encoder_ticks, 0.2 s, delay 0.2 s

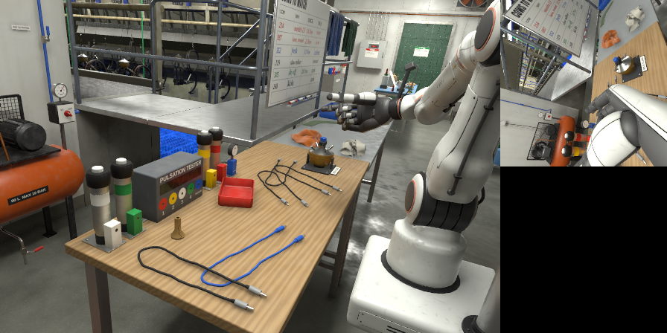R joints 78 -25 144 71 68 -27, 398 -300 365, 95 32 -3, 28 -87 -40, 97, tips 21 -16 175, 22 143 178, 9 62 105, -14 57 94, -30 56 85. Torso joints 503. Base. Camera 158 779 531, 39 -85 -35, -89 -45 8
2935,1769,3691,2856,2827,1746,97,21,-16,175,22,143,178,9,62,105,-14,57,94,-30,56,85,503,0,0,2048

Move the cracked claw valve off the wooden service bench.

2845,1789,3638,2806,2737,1821,83,21,-4,176,22,133,178,9,62,105,-14,57,93,-30,56,85,503,0,0,2048
